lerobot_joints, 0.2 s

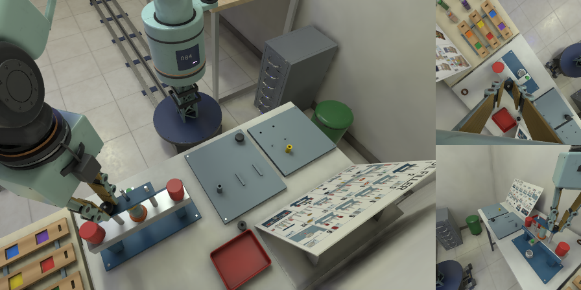R joints 33 47 64 0 69 102, 840 -525 249, 0 0 -100, -71 71 0, 25. Torso joints 153. Base. Camera 1126 -412 764, -48 28 -83, 51 86 0
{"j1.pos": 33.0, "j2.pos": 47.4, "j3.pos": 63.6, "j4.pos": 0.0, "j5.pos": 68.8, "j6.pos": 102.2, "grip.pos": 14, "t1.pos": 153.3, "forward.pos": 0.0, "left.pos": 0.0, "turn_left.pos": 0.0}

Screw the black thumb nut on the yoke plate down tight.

{"j1.pos": 33.0, "j2.pos": 47.5, "j3.pos": 63.6, "j4.pos": 0.4, "j5.pos": 68.8, "j6.pos": 121.9, "grip.pos": 9, "t1.pos": 153.3, "forward.pos": 0.0, "left.pos": 0.0, "turn_left.pos": 0.0}
